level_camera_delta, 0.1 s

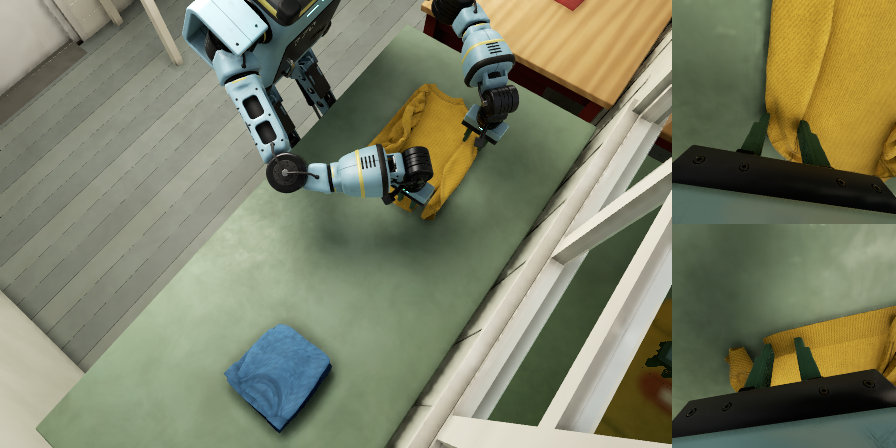R 166 1160 528, 0 100 1, -79 0 61, 30. L 372 1153 712, -6 100 5, -79 -7 61, 40. Base. Camera 1180, -3 93 37, 100 3 0

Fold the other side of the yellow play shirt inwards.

R500504500 L500504500 B500500500
